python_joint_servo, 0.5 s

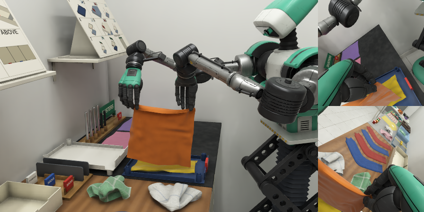R joints 86 1 -47 45 76 -85 -43, 609 50 269, 0 -1 -100, 18 98 -1, 0, tips 17 36 124, 21 50 125, 4 45 125, -12 47 122, -27 49 109. L joints 89 51 -70 107 116 -78 -43, 413 88 269, -1 0 -100, 16 99 0, 0, tips 17 -50 124, 21 -64 125, 4 -59 126, -13 -56 122, -27 -58 110. Torso joints 269. Base. Camera 582 1177 556, -5 -97 -25, -100 5 0
right.servo_j([1.507, 0.014, -0.815, 0.794, 1.325, -1.484, -0.745])
right.gripper.move(0.000)
right.move_thumb(0.017, 0.036, 0.124)
right.move_index(0.021, 0.050, 0.125)
right.move_middle(0.004, 0.045, 0.125)
right.move_ring(-0.012, 0.047, 0.122)
right.move_little(-0.027, 0.049, 0.109)
left.servo_j([1.548, 0.897, -1.214, 1.875, 2.026, -1.370, -0.750])
left.gripper.move(0.000)
left.move_thumb(0.017, -0.050, 0.124)
left.move_index(0.021, -0.064, 0.125)
left.move_middle(0.004, -0.059, 0.126)
left.move_ring(-0.013, -0.056, 0.122)
left.move_little(-0.027, -0.058, 0.110)
torso.move(0.269)
base.move(0.000, 0.000, 0.000)

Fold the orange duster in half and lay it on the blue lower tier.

right.servo_j([1.447, 0.016, -0.826, 0.811, 1.304, -1.440, -0.760])
right.move_thumb(0.016, 0.046, 0.120)
right.move_index(0.020, 0.039, 0.121)
right.move_middle(0.004, 0.042, 0.123)
right.move_ring(-0.013, 0.047, 0.122)
left.servo_j([1.495, 0.905, -1.233, 1.900, 1.984, -1.323, -0.765])
left.move_thumb(0.016, -0.063, 0.119)
left.move_index(0.020, -0.056, 0.123)
left.move_middle(0.004, -0.054, 0.123)
